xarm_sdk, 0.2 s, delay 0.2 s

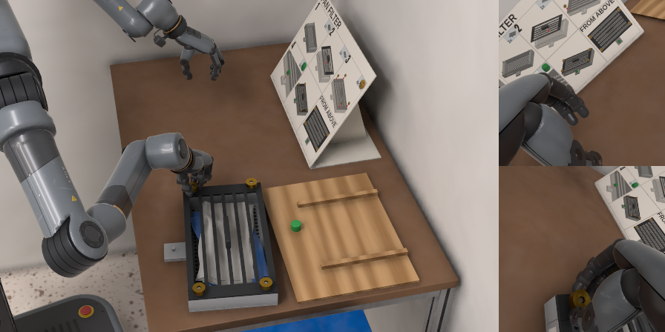R 422 -166 62, -1 1 -100, 82 57 0, 16, tips 13 29 123, 25 62 125, 6 61 124, -13 42 57. L 573 129 155, -1 2 -100, -95 33 2, 46, tips 17 -16 124, 26 -78 125, 6 -78 125, -15 -78 121. Base. Camera -22 -1448 1307, 32 68 -66, 90 -43 -1
right.set_servo_cartesian([422.1, -166.3, 62.1, -179.8, -0.9, 124.4])
right.set_gripper_position(141)
right.move_thumb(13.3, 29.3, 123.0)
right.move_index(24.9, 62.4, 124.9)
right.move_middle(5.6, 61.2, 123.7)
right.move_ring(-13.5, 41.8, 57.0)
left.set_servo_cartesian([573.3, 129.1, 154.5, 179.0, 0.8, -109.0])
left.set_gripper_position(404)
left.move_thumb(17.0, -15.9, 123.6)
left.move_index(26.4, -77.9, 124.8)
left.move_middle(5.6, -78.1, 124.8)
left.move_ring(-15.4, -78.4, 120.7)
base.move(0.0, 0.0, 0.0)

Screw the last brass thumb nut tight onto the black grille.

right.set_servo_cartesian([420.7, -165.2, 65.2, -180.1, -0.6, 75.8])
right.set_gripper_position(9)
right.move_thumb(21.3, 62.5, 108.6)
right.move_index(22.9, 42.8, 117.2)
right.move_middle(5.6, 47.0, 116.7)
right.move_ring(-13.2, 41.2, 57.3)
left.set_servo_cartesian([572.2, 130.7, 155.1, 179.1, 0.8, -109.0])
left.set_gripper_position(406)
left.move_thumb(16.9, -15.0, 123.8)
left.move_index(26.5, -78.1, 124.8)
left.move_middle(5.6, -78.6, 124.1)
left.move_ring(-15.2, -78.6, 120.7)
base.move(-0.2, 0.0, 0.0)
